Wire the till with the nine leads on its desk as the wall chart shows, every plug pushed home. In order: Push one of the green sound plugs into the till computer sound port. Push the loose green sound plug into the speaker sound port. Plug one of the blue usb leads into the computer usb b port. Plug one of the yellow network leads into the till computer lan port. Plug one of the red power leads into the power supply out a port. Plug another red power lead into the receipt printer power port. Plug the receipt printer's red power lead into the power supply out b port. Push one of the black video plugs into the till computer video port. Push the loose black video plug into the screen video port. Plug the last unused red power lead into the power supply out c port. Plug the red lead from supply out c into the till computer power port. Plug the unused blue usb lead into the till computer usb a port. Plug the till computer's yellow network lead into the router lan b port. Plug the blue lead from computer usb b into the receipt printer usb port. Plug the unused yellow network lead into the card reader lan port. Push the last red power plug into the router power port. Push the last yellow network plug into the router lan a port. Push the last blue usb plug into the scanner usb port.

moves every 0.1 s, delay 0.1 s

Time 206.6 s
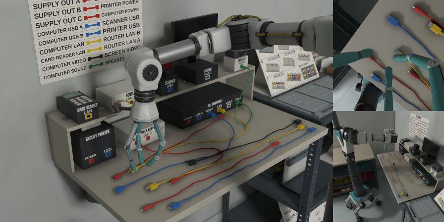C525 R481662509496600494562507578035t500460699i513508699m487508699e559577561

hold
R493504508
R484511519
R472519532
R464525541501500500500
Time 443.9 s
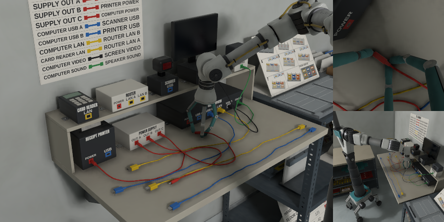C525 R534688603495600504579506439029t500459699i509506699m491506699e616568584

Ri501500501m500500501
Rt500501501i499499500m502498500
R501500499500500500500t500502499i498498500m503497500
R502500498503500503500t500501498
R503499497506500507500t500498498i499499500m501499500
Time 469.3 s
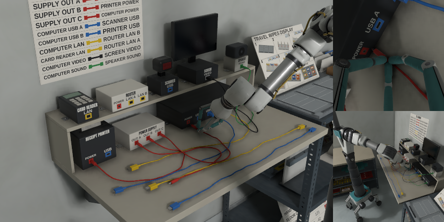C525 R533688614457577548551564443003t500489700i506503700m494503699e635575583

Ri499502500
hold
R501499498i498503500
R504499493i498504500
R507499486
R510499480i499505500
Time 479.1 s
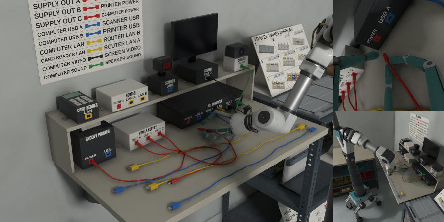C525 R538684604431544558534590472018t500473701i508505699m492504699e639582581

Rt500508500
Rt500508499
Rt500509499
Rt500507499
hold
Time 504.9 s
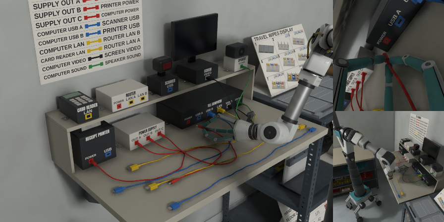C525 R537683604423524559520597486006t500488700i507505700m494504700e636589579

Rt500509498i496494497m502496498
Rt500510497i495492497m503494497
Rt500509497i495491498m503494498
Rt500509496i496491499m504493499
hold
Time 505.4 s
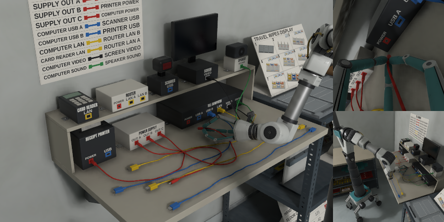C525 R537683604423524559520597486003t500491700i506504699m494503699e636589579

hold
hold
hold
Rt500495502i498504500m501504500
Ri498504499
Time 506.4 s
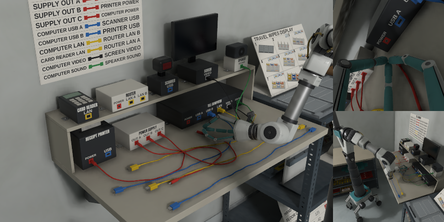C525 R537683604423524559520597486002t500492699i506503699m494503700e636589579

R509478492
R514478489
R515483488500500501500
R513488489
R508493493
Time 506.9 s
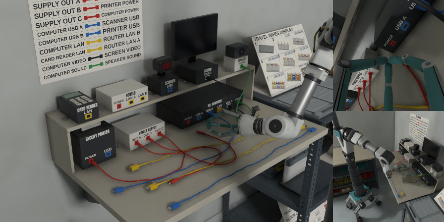C525 R541675601423525559520597486002t500492699i506503699m494503700e641583580

hold
hold
hold
Rt500495499i506504500m495503499
hold
Rt500494500i506504500m494504500
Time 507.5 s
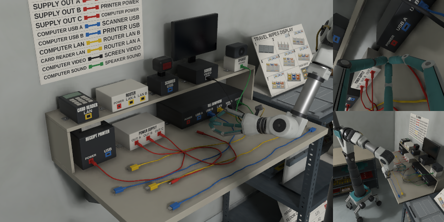C525 R543674599423524559519597486008t500489699i509505699m492505699e642582580

Rt500491501m496502501
Rt500491501
Rt500492501
Rt500491500
Rt500492500
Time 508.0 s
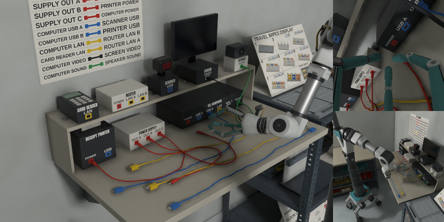C525 R543674599423524559519597486023t500477700i513507699m487507700e642582580

Rt500492500
Rt500491500
Rt500491500
Rt500491500
Rt500492500
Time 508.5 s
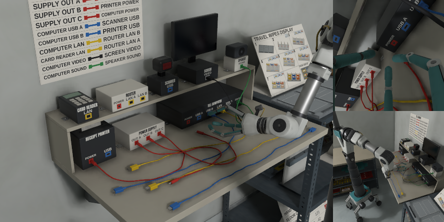C525 R543674599423524559519597486033t500462700i513507699m487507700e642582580

R500499499500500499500
R499499500496500494500
R497498502492500489500
R495497504486500482500
R493497506482500476500
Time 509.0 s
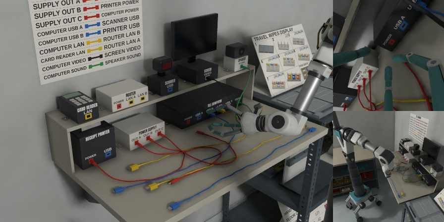C525 R543675600425531558525595482037t500455700i513508699m487507700e644579580

R492497506480500475500
R492497504481500476500
R492498504482500478500
R492498505483500478500
R492499505484500479500
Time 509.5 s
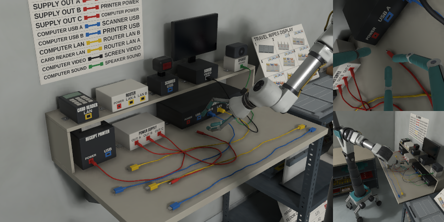C525 R540677602443569545555572458037t500455700i513508699m487507700e650569580

R492501505484500479500
R493503504484500478500
R493503504483500477500
R493506504482500476500e455507508
R492509503482500477500e448508507
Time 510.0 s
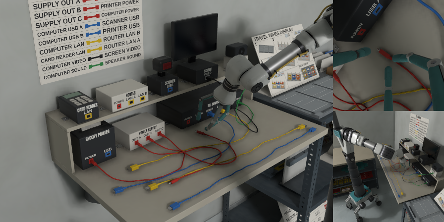C525 R538680605469592525573540444037t500455700i513508699m487507700e642570582

R493509502485500481500e450507505
R495508501489500485500
R498504500494500491500
hold
hold
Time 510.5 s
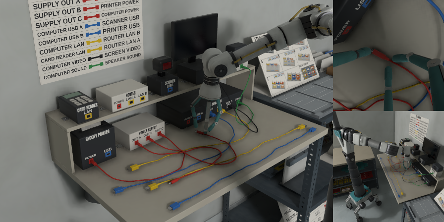C525 R537684605495600504579506439037t500455700i513508699m487507700e623573584

hold
hold
R500501498500499500500
R500504498
R500506498
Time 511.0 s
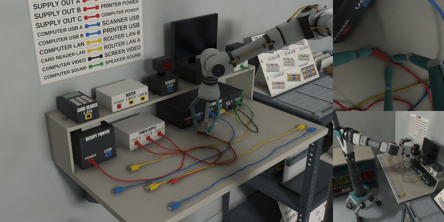C525 R537685605495600503580506440037t500455700i513508699m487507700e623573584

R500506499500499500500
R500505499
R500505498
hold
R501501498
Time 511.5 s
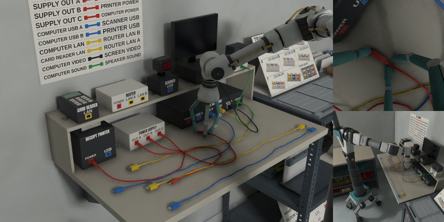C525 R537688605495600503580506441038t500455700i513508699m487507700e621574584

Rt500502499
Rm499501499
Rt500503499
Rt500502500m499502499
Rt500501501m500500501
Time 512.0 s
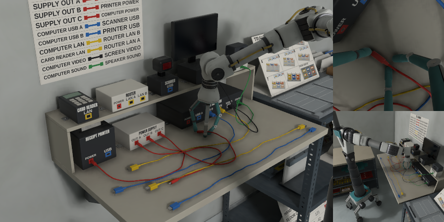C525 R537688605495600503580506441037t500457699i513507699m486508699e621574584

Rt500499502i490494501m508495501
Rt500498502i488493502
Rt500497502i489493502m513492500
Rt500498500i488494499m506496499
Rt500499498i492496498m503499499
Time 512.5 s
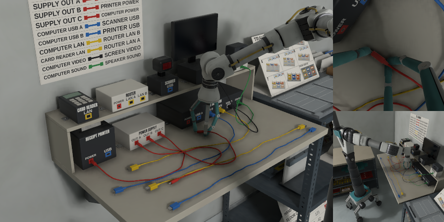C525 R537688605495600503580506441025t500454701i503501701m494503701e622574584

Rt500502496i495499495m501501498
Rt500502499i503505497
Ri504506497
Ri503504500m503501500
Rt500500501i501500501m504501500
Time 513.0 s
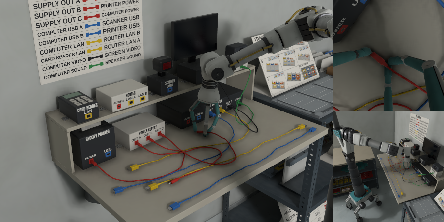C525 R537688605495600503580506441027t500455699i505504698m494503699e621575584

Rt500501501m504500500
Rt500501501m504500500
Rt500502501m503500500
Rt500502500m501500500
R501499499501500501500t500502499m500499499
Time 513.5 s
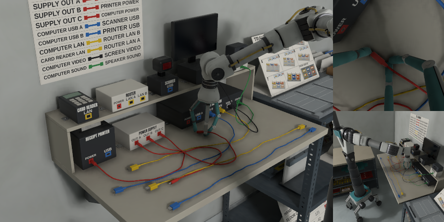C525 R537688605495600503580506441026t500455701i507503700m496503700e621574584

R502499498503500504500t500501498m499499499
R504498497507500508500t500500498
R505497496510500513500t500498499m499500500
R506497496512500516500t500499500i498500500
R506497495513500518500t500499501i499500500
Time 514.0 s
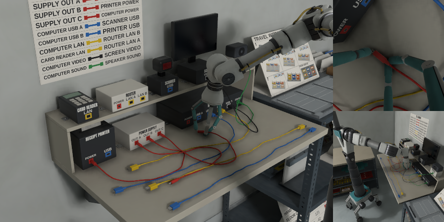C525 R537688605485598512579519442026t500456698i506503699m494503699e628574584

R505497494513500519500
R505497494514500519500
R505498494514500519500
R505498494514499519500
R504499493513499520500
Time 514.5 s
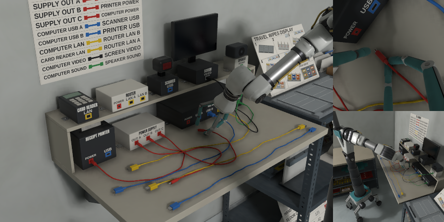C525 R538686605460586533569552449026t500455699i505503700m494503700e641572582

R505499494513499520500
R504500494513499519500
R504501495514499519500
R503501495514499519500
R503500495514499520500
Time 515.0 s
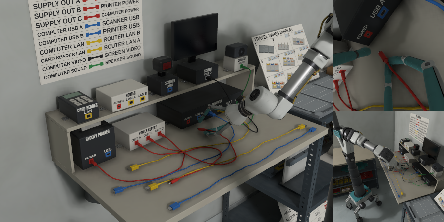C525 R538685605437560549549580465026t500455699i505503700m494503700e645576580

R502499495512499517500
R501499496507499511500
hold
R500498499501500502500
R500498499
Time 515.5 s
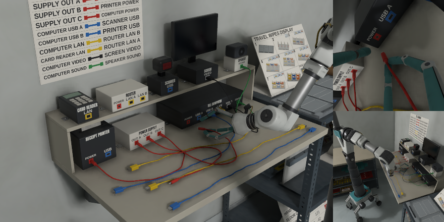C525 R538685604428544554536590474026t500455699i505503700m494503700e643581580

hold
R501498498502500502500
R502498497505500506500
R504499496508500510500
R504499495509500513500
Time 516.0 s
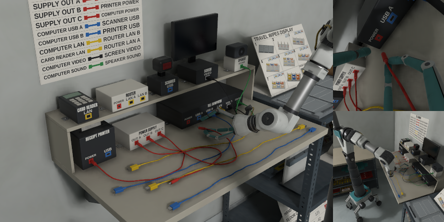C525 R538684604427539556532592477026t500455699i505503700m494503700e642583580

R505499496509500512500e488519497
R503499496
R501498497503500504500
hold
hold
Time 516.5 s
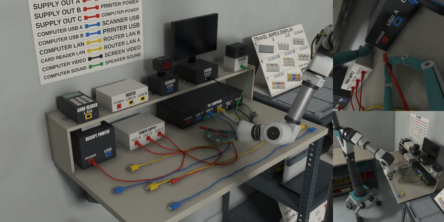C525 R539683603422524558519597486026t500455699i505503700m494503700e639589579

hold
R500498499497500496500
R500497500494500492500
R500496500491500487500
R500497499489500484500
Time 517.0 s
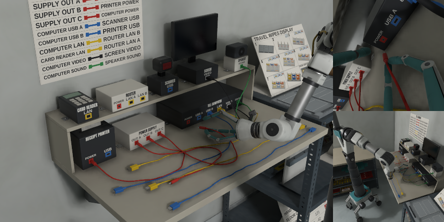C525 R539684603424531557525595482026t500455699i505503700m494503700e640587579

R499496500487500483500
R499496500486500482500
R498495500486500482500
R498496499487500482500
R498496499487500482500
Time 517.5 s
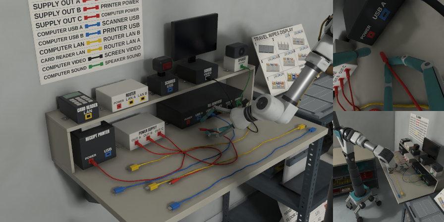C525 R540685603437560549548580464026t500455699i505503700m494503700e645576580

R498497500487500482500
R497497500486500482500
R497498500486500482500
R498499500486500482500
R498500500487500482500
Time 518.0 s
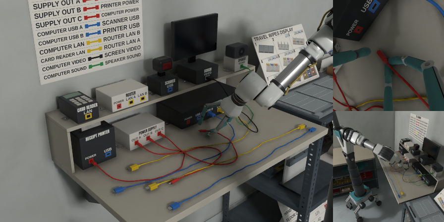C525 R539686603456583533567555450026t500455699i505503700m494503700e646572581

R498500499487500482500
R498500498488500483500
R499499498490500486500
R499499498493500490500
R500499498496500494500
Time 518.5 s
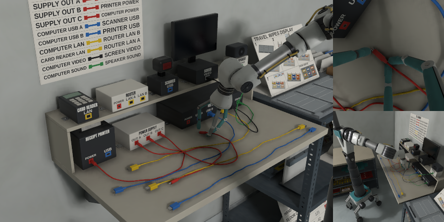C525 R540687603478596516577527442026t500455699i505503700m494503700e636573583

hold
R501498499
hold
hold
Rt500498500i504502500m497503500
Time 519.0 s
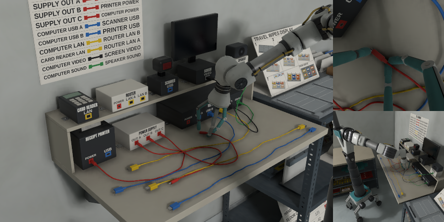C525 R540687602480597515578524442026t500455699i505503700m494503700e635573583

Ri506503500m495504500
Ri506503500m494504500
Ri505503500
hold
hold
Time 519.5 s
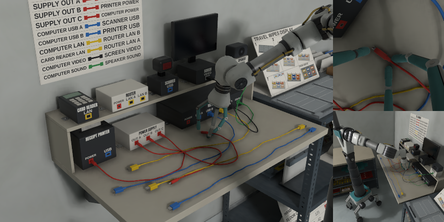C525 R540687603481597515578524442038t500453699i513507700m488507700e635573583

hold
hold
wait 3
R503499499
R505499500
R507499500
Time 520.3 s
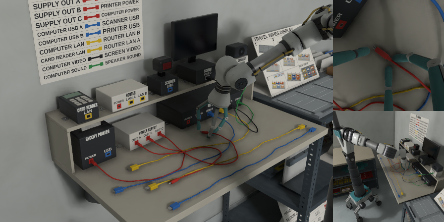C525 R540687603481597515578524442039t500453699i514508700m487507700e635573583

R508499500
R506499500
hold
hold
hold
Ri495497501m505497501
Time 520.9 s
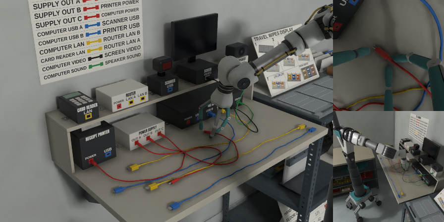C525 R543687603481597515578524442039t500453699i513508700m487507700e637572583

Ri495498501
Ri495498501m505497501
Ri494498500m507496499
Ri494497500m507496499
Ri493496499m503498499
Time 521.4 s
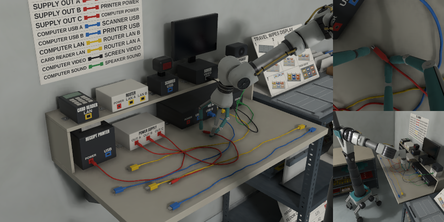C525 R543687603481597515578524442027t500453699i506504701m495502700e637572583

Ri493496497m500501499
Ri494498497m500502499
Ri498500497
Ri501501499
Ri502502500
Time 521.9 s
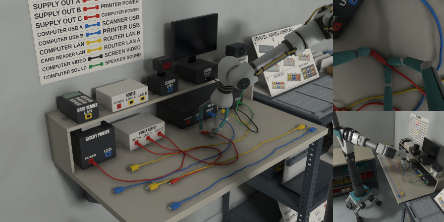C525 R543688603481597515578524442026t500453699i503502699m493503700e637572583

Ri501501501
Ri501501501m501499500
hold
hold
hold
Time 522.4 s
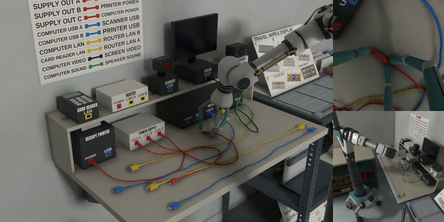C525 R543688603481597515578524442028t500453699i506503700m494503700e637572583

R501498498503500503500
R503498497506500507500
R505498496509501512500
R506497495512501516500
R506497494513501518500
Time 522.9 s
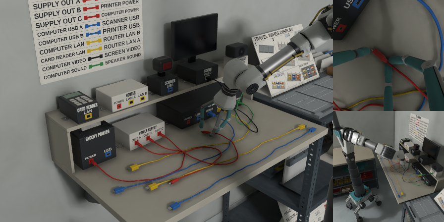C525 R543687604472593522574536444028t500453699i506503700m494503700e641572582

R506498494514501519500
R505498493514500519500
R505499493514500519500
R504499493513500519500
R504500494514500519500
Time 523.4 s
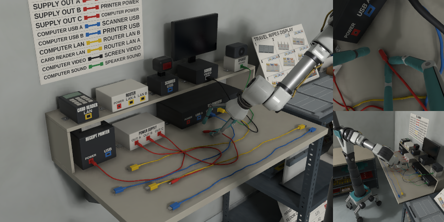C525 R544685603449575542560566454028t500453699i506503700m494503700e648571580

R503500494514500519500
R503500494514500519500
R502499495514501519500
R502500495514501519500e483527499
R502500495515501519500
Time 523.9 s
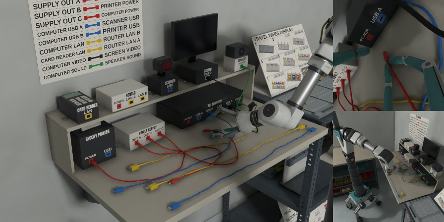C525 R544685602432545557535589471028t500453699i506504700m494503700e644580580

R502500496514500517500
R502499497510500512500
hold
R500498498
R500499498
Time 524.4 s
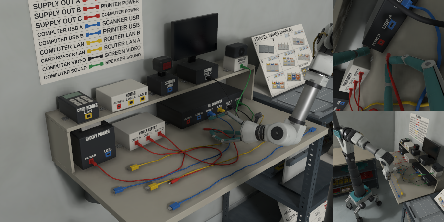C525 R544683602426526562520597484028t500453699i506504700m494503700e640588579

hold
hold
Rt500502501
Rt500508501
Rt500506502
Rt500507501
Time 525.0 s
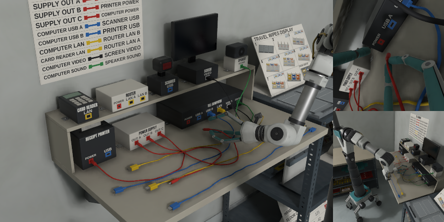C525 R544684602426526562520597484024t500458700i506504700m494503700e639588579

Rt500508501
Rt500509500
Rt500509500
Rt500509500
Rt500509500
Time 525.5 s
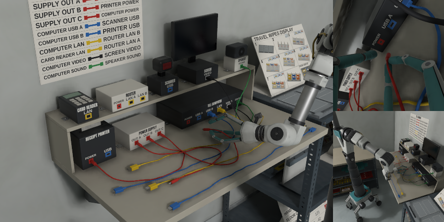C525 R544684602426526562520597484016t500471701i506504700m494503700e640588579

Rt500509499
Rt500510499
Rt500509499
Rt500507499
hold
